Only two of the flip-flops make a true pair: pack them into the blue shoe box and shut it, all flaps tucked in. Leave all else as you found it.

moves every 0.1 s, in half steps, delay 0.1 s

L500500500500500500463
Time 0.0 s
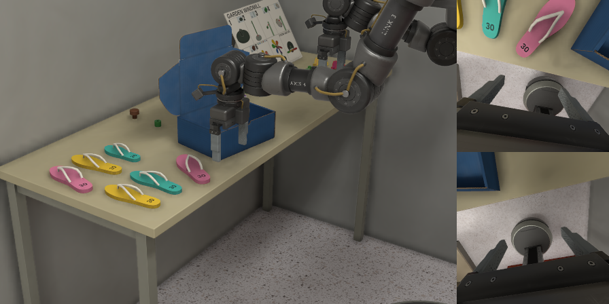C525 R577656713500600500554500584110e650627698 L506681641500600500554500584110e574623602

R501500506503500501500 L498500496500506500500
R501502517507498506500 L496500491500516500500
R502504528509496509500 L493500485499526503500
R502506532511496510500 L493500479499536503500
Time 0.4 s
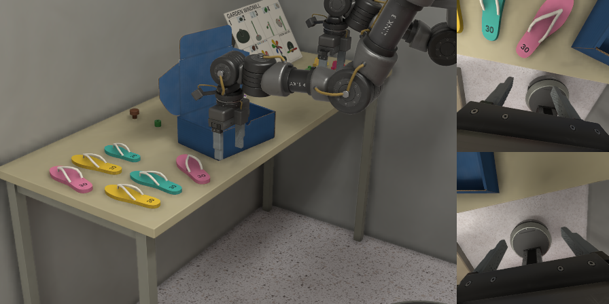C525 R577657715498600503553499585110e650627699 L506681639500600500559500580073e574623601

R502506539515496513500 L489500472499546503500
R501506544516496515500 L487500467499556503500
R502506547517494517500 L485502463500564504500
R502504552518492520500 L484502461500570504500
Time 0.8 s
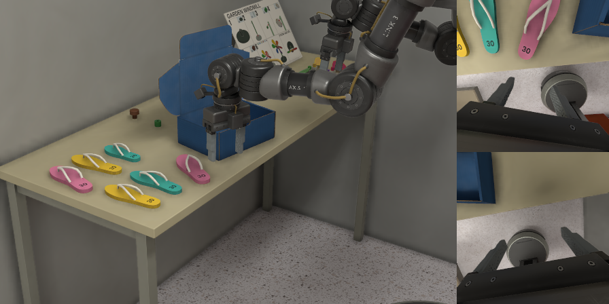C525 R578658724488599512551495586110e656628705 L503681634498600500583502556073e573623598

R503500554521488521500 L483500459500570504500
R504498556522486523500 L483500459500572504500
R506494550521482526500 L482500457500572504500
R507490539519478526500 L483502459500572504500
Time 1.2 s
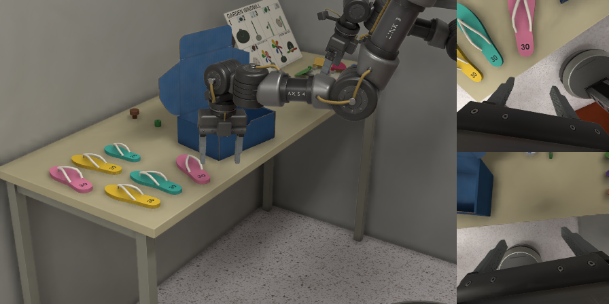C525 R578658734472593525545490589110e667628713 L500681626495600502600505509073e573624594

R510486531518474525500 L483500459498572505500
R513484523516472526500 L483500459498572505500
R513484514512470525500 L482500457497572503500
R517484503508468523500 L483502459497572503500
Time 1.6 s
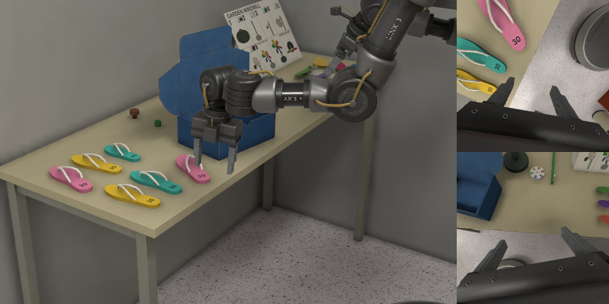C525 R580655740452583528530485594110e680627716 L496681617493600504591508459073e571623591

R524484489507466519500e518510425 L482502457496572506500
R532484479505464515500e534496502 L482502457494570507500
R538488473501462511500e549486552 L483500459494568507500
R545490468496462511500e555480562 L486500465494570507500
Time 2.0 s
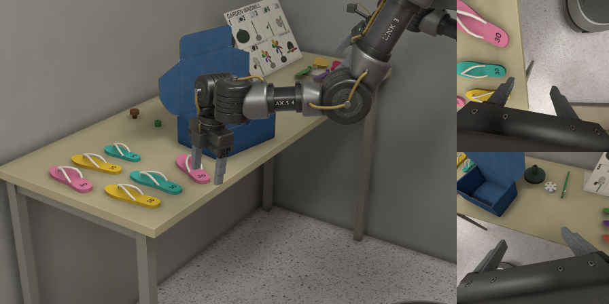C525 R585652738436575518509483598110e687629703 L493682609491599505559509420073e566622585

R549492462493462508500e558476563 L484500461494572507500
R552494456490464502500e555474562 L483502459494570507500
R551492454489466501500 L482500456495570509500
R550494457490470498500 L482502457495570509500
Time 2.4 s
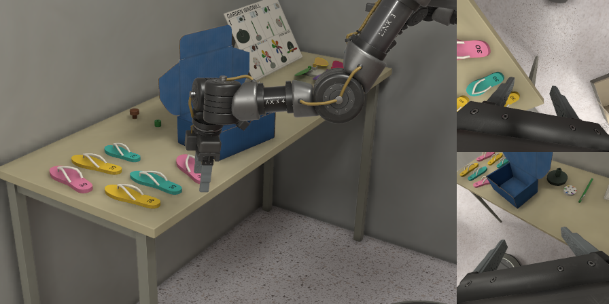C525 R595650730431572498484488598110e698625715 L490682601488599506513507401073e560618575

R549494462490474498500e549464563 L484502461494568507500e477476447
R548496466489476496500e547460562 L486500465494564507500e479478455
R544496471489478496500e537468547 L488500470496558506500e484478461
R537496474492482497500e529474533 L490500474496548506500
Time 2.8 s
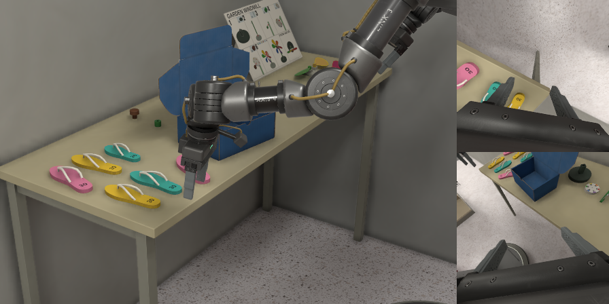C525 R605649722434572480467495594110e708618726 L486682593486599508467503406073e555613563

R529496478495486498500e527474534 L490502478497538503500
R524496480495488498500e522474534 L492500484497528503500
R518498487495492498500e516480526 L495498489498518501500
R511500495
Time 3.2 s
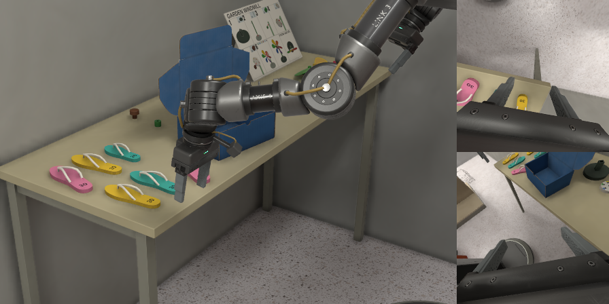C525 R611648717437572471458499591110e713613732 L484682589486598510444500417073e553610558

hold
L500500500
hold
B500500501
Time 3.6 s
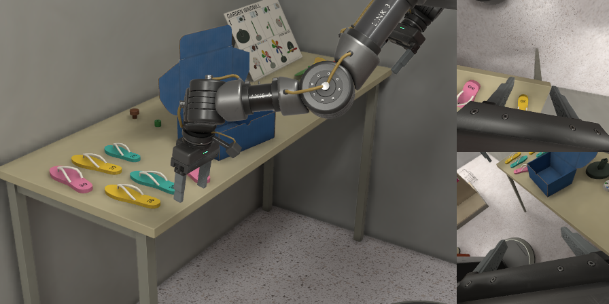C525 R612648717437572470457500590110e714611734 L484682589486599510442500418073e552610557

B500500508
R500500500 B500500521
R499500498500498500500 L501500497 B500500537
B500500550
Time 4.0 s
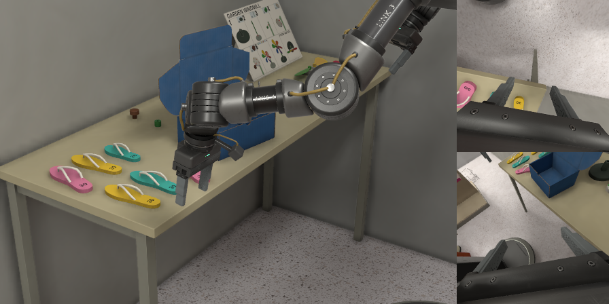C525 R608648716438572468454500589110e712611735 L486682583486599509446500416073e554610555

B500500562
R499500498 L500500496 B500500570
B500500576
R500500500 B500500576
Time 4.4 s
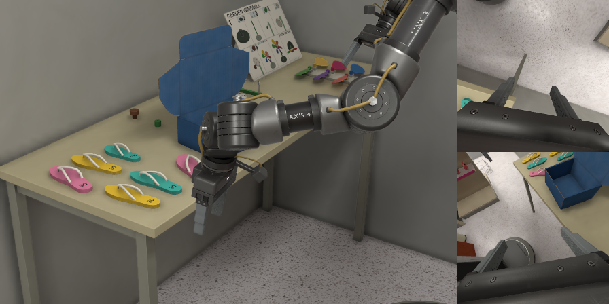C525 R593648706446572457438500578110e693611743 L497682552485599506462500408073e568610539

B500500575
B500500569
B500500561
B500500551
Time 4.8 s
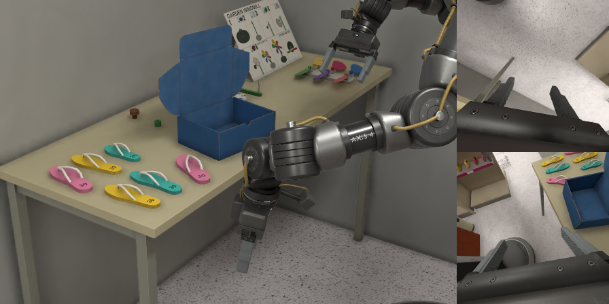C525 R578648691456572446423500564110e667611749 L517682521483599503482500402073e589610522

L499500503 B500500537
B500500522
R501500502 L497500503 B502500508
R502500504 L497498503 B509500500
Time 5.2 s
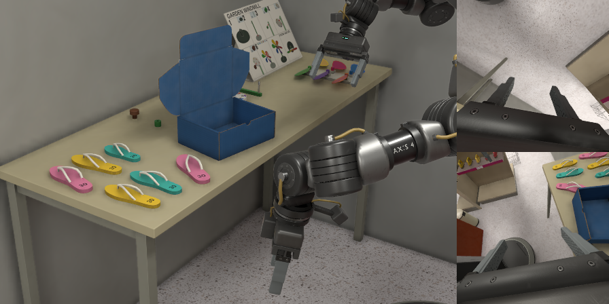C525 R573648683461572443417500556110e653611749 L528682509483599502491500400073e602610516

B522500499
B535500499
B547500500
B556500500
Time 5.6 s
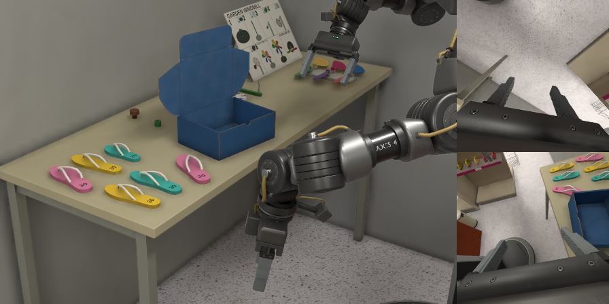C525 R564648684461572443417500556110e646611750 L518682510483598502491500400073e594610516

L496504500500500500500 B563500500
B566500500
B567500500
B565500500
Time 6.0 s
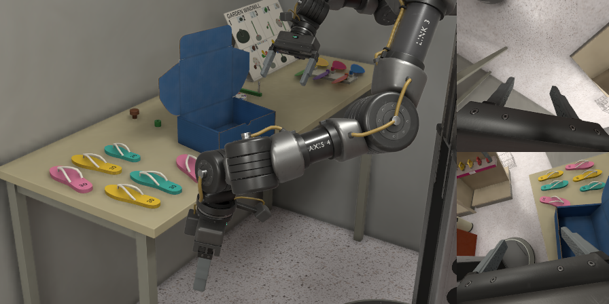C525 R537648685461572443417500556110e621611751 L491682511483598502491500400073e569610517

B560500500
B553500500
B542500500
B531500500
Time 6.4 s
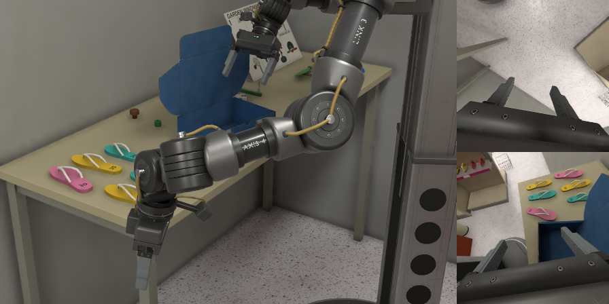C525 R512648686461572443417501556110e596611752 L466683512483599502491500400073e544610518

B518500500
B506500498
B500500490
B499500478
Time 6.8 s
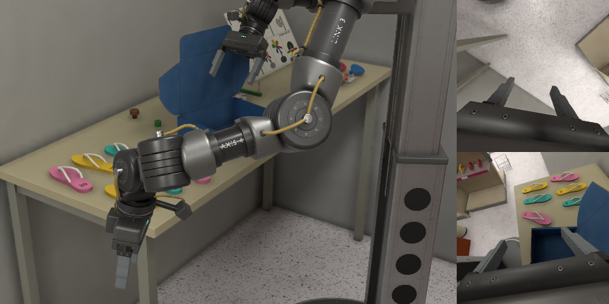C525 R506648687461572443417500556110e587611753 L460683512483599502491500400073e535610518

L501498502 B500500465
R497500503500502500500 L495500504 B500500454
B500500444
R501500502 B500500436
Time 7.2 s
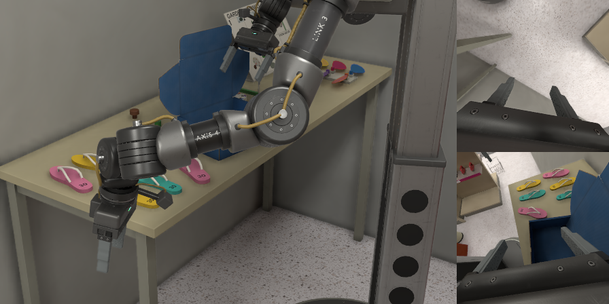C525 R513648695455572448424500565110e598611752 L448682527483598504480500402073e526610524

L501498502 B500500428
B500500423
L499500503500502500500 B500500420
B500500419
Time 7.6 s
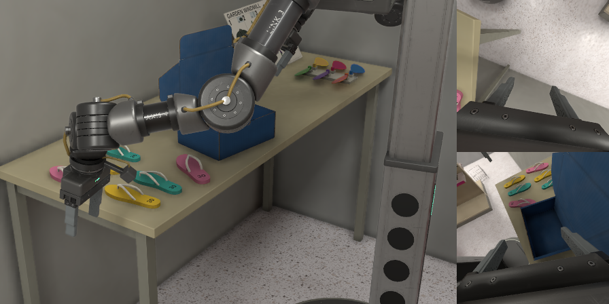C525 R528648710445572458440500580110e622611747 L429682559484598507460500408073e505610539

B500500418
B500500421
B500500426
B500500433
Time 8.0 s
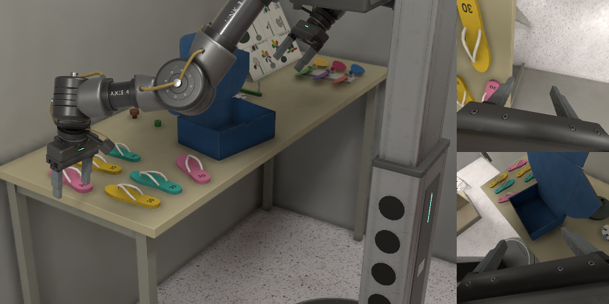C525 R548648721437572472460500591110e648611737 L417682597486599510440500420073e485610560

B500500442
L499500498 B500500451
B500500462
L500500496 B500500474
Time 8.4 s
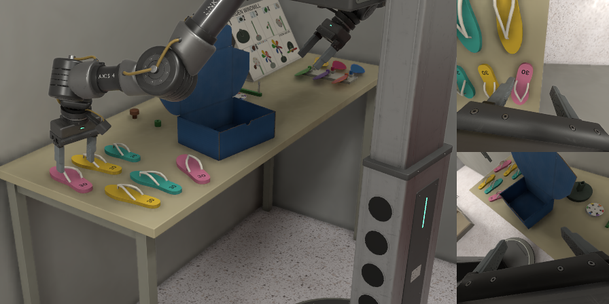C525 R563648727433572483475500597110e665611724 L413682625488599512428500431073e475610579

R499500498 L500500496 B500500487
R497500499 L500500496500498500500
hold
L499500498
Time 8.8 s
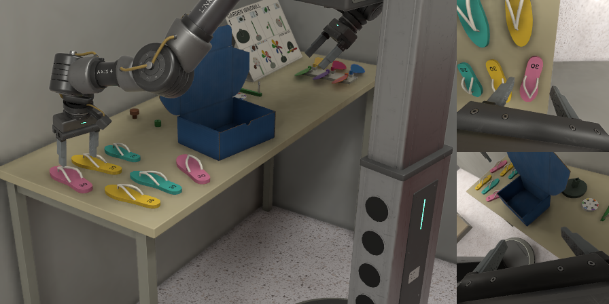C525 R566648727432572485478500598110e670611720 L413682631489599513426500433073e472610585

hold
hold
L500504500
L495526504
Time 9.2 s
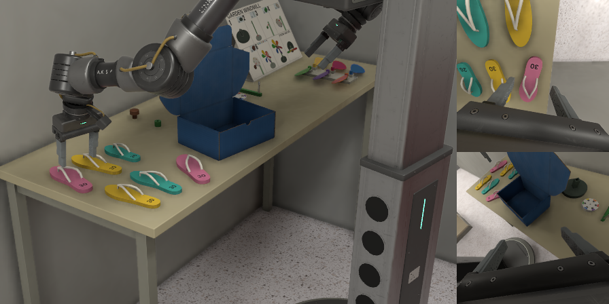C525 R566648727432572485478500598110e669611721 L413682630489599513426500433073e472610584

L492550510
L489568514
L489572514
L491560509
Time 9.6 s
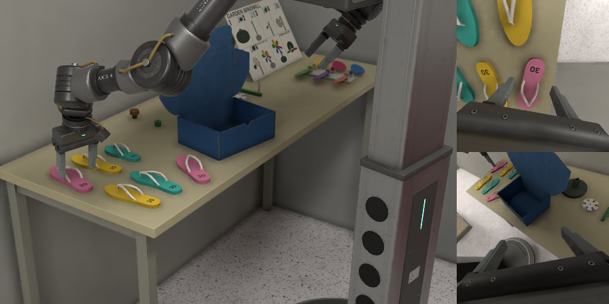C525 R565648727432572485478500598110e669611721 L411693632489599513426500433073e471609587

L494544507
L497524503
hold
hold
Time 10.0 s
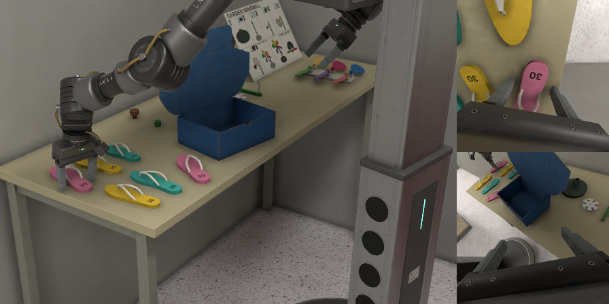C525 R566648727432572485478500598110e669611721 L410701633489599513426500433073e470608593

hold
L500500500501500502464
hold
hold
hold
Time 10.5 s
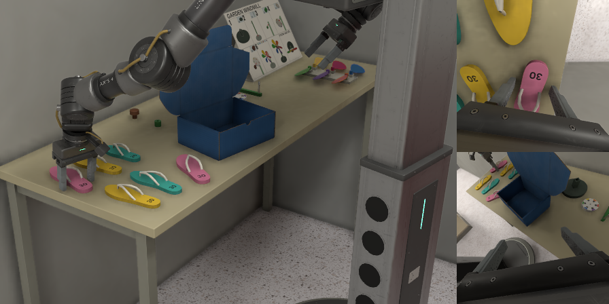C525 R566648727432572485478500598110e669611721 L411701633488598513426500433062e470609592

hold
hold
L500486500
L500460500e506504484
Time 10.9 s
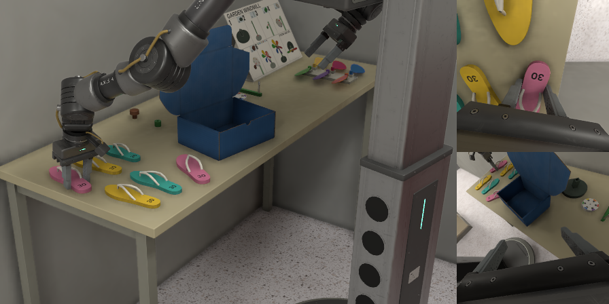C525 R566648727432572485478500598110e669611721 L411700633488598513426500433043e470609592

L503432501500500500490e509504476
L511412504500502500500e509504476
L538416511500514500500e518510476
L580436525500530504500e539524475
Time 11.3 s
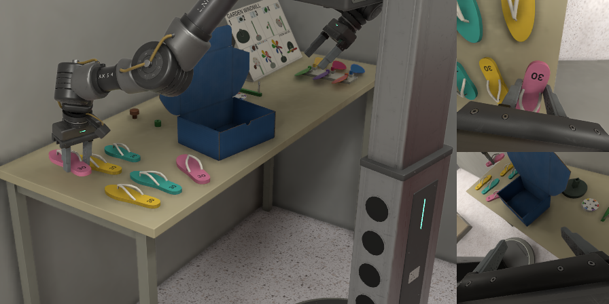C525 R565648727432572485478500598110e669611721 L412686634487598513425499434043e472610587

L614462535501542506500e555534477
L629476541501546506500e548526466
L635480543501548506500e523504454
L638482546503550505500e498486448
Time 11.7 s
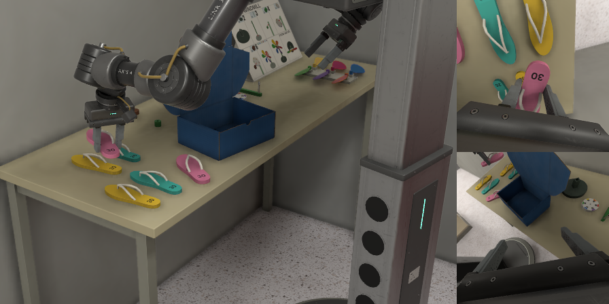C525 R566648727432572485478500598110e669611721 L434678641486598517410495457043e481615582

L638484546502552504500e482476457
L637486549502552504500e470472479
L632486560501552506500e460474508
L622486578502552508500e452480544
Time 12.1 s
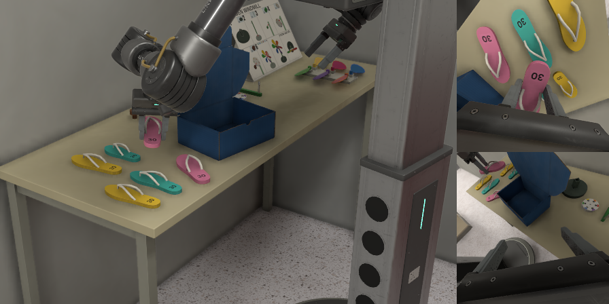C525 R565648727432572485478500598110e669611721 L460675650488597522401490490043e479611574

L606488596502554508500e449484581
L585492613502552510500e466496606
L571494624502550510500
L560494629501548513500
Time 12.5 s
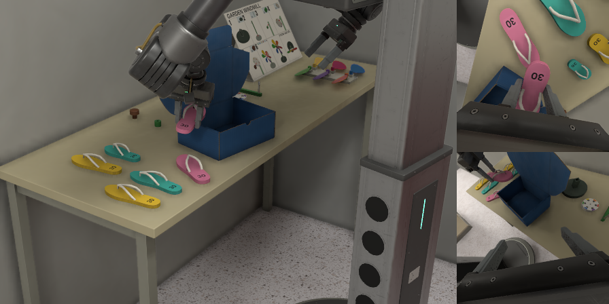C525 R566648727432572485478500598110e669611721 L480673670490596527405483526043e470608588

L554492625501546513500
L549494619503544512500
L540496600502536510500
L531496576503528505500
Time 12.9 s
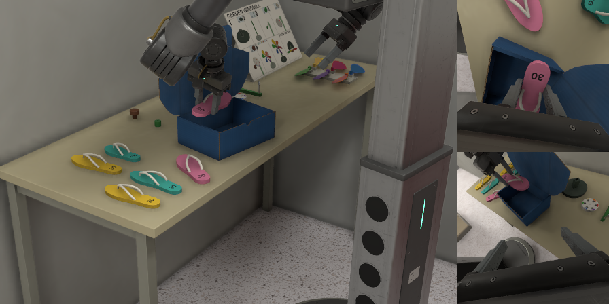C525 R566648728432572485478500598110e669611721 L491672694491595531419475554043e473610612

L520496548502518504500
L509498520
hold
hold
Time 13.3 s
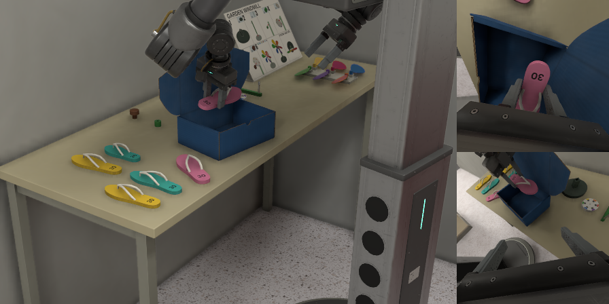C525 R566648728432572485478500598110e669611721 L495671703492594532426473562043e475609622

hold
hold
L500526500
L500554500e511512482
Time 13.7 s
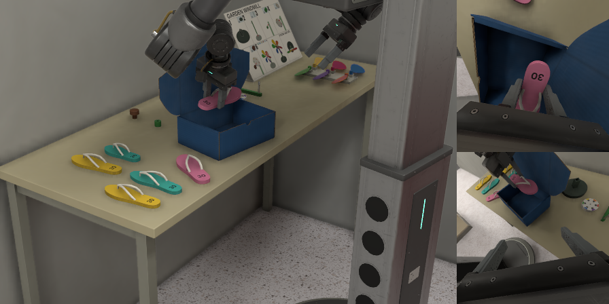C525 R566648727432572485478500598110e669611721 L495671703492594533426472562043e475609622

L502580499500498500500
L503588501e507508492
L502582499e498498505
L500568500e493492514
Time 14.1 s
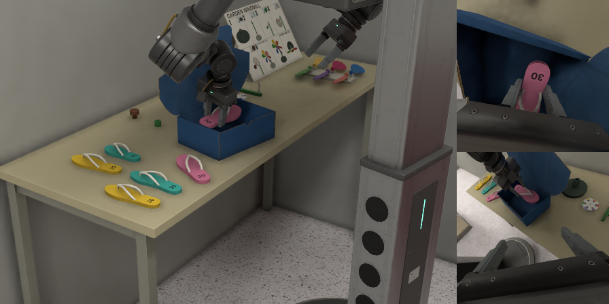C525 R566648727432572485478500598110e669611721 L495688703492594532426473561043e477611620

L500550500502498499500e495490518
L500538500e500496513
L500520500
hold
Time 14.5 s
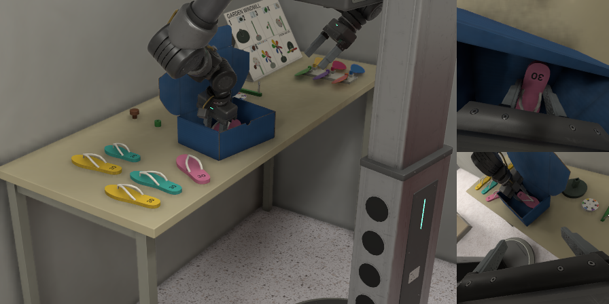C525 R566648728432572485478500598110e669611721 L495697703492594532425473560043e476610623

hold
hold
L500498500500500500512
hold
hold
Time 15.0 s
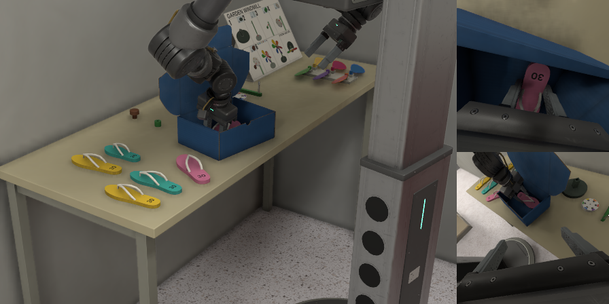C525 R566648727432572485478500598110e669611721 L495698703492594532425473560044e476610623

hold
L499486498
L499460498
L500426500
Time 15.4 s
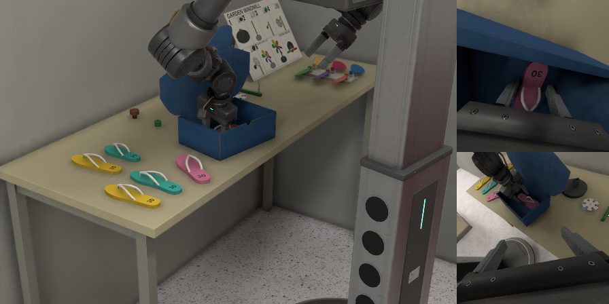C525 R566648727432572485478500598110e669611721 L495697703492594532425473560055e476610623

L500398500
L497400479498490496500
L491426442498470492500
L487462405496452486500
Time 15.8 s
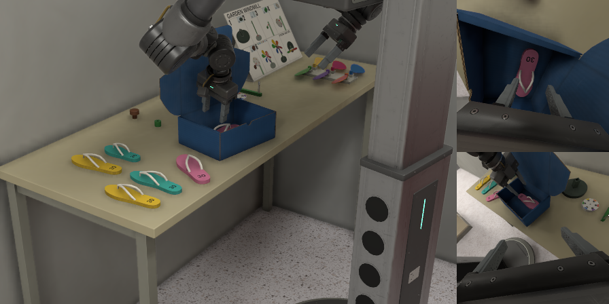C525 R566648727432572485478500598110e669611721 L495679702492594533424473559055e471607621

L483484378494438483500
L481494365493432481500e481496412
L482498361495428480500e455468413
L483506369495430480500e451456415
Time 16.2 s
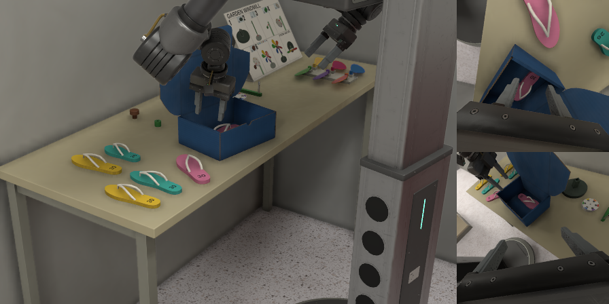C525 R566648727432572485478500598110e669611721 L492673680491596527405484525055e469608606

L485518377493434481500
L487528396494440483500
L489534415494450487500
L490534436497460493500
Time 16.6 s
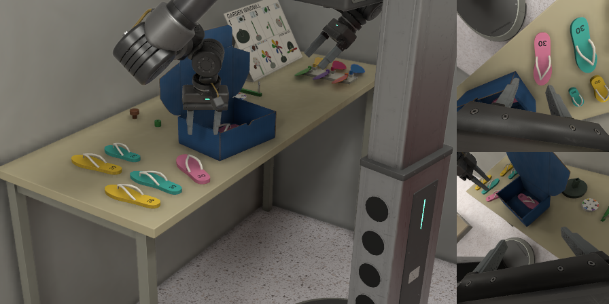C525 R565648727432572485478500598110e669611721 L488676656492598520402496481055e463602587

L491530453497470495500
L495522471498482496500
L499510487499492498500
hold
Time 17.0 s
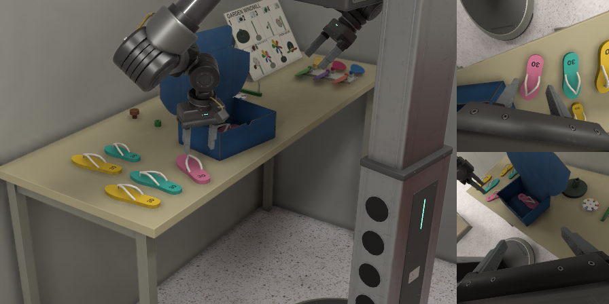C525 R566648727432572485478500598110e669611721 L486682645493598516409500459055e465601577

hold
L500500500
L498504501500500500519
L495526504500498500500
L494550507500496500500
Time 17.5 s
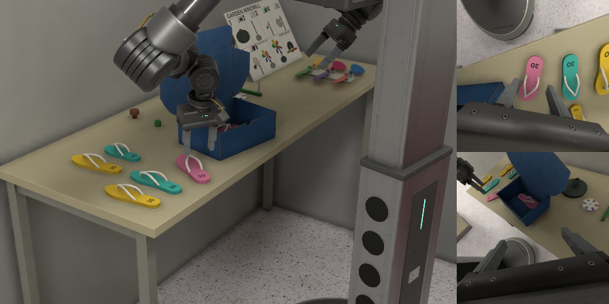C525 R566648727432572485478500598110e669611721 L486682645493598516409500458055e465601577

L493568510
L494570511
L495560509
L496544506
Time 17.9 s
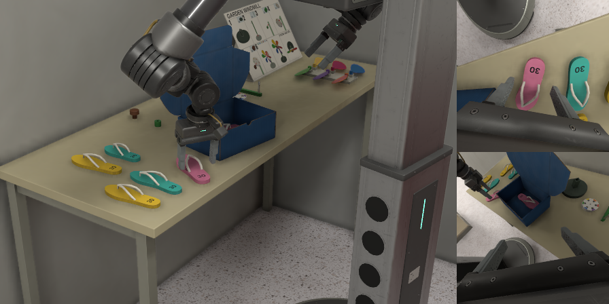C525 R566648727432572485478500598110e669611721 L485695647493599515410500457074e469605578

L497524503
hold
L500500500
hold
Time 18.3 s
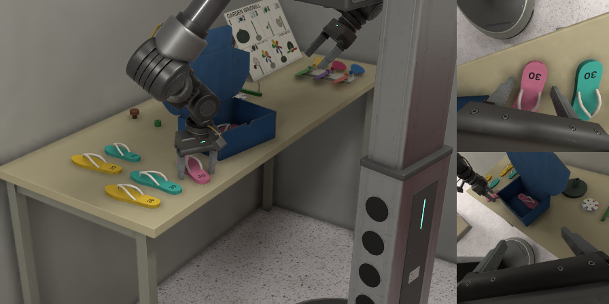C525 R566648727432572485478500598110e669611721 L484701648492598516410500457074e470607579

hold
L500500500500500500463
hold
hold
hold
